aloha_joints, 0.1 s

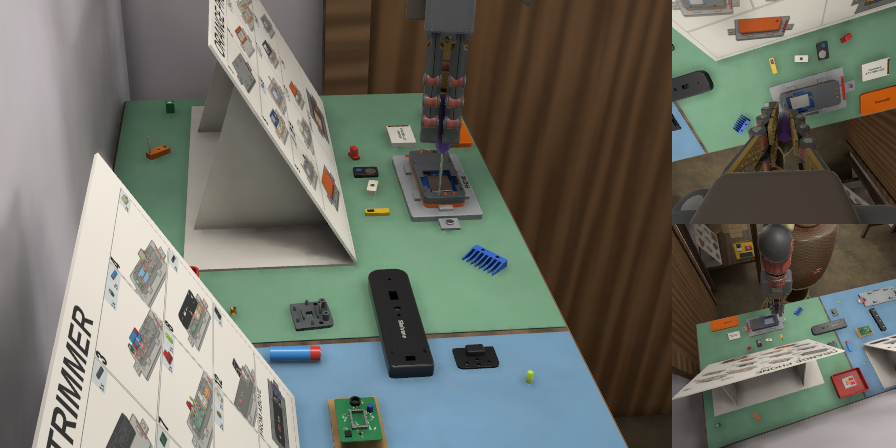R joints 44 9 36 101 0 33 -18, 381 -342 922, -1 0 -100, -44 -90 0, 14. Torso joints 246. Base. Camera 839 572 1418, -29 -80 -53, -94 33 2
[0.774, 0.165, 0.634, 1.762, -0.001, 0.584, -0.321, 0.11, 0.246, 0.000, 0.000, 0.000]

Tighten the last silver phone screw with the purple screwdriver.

[0.779, 0.166, 0.635, 1.761, 0.005, 0.584, 0.175, 0.04, 0.246, 0.000, 0.000, 0.000]
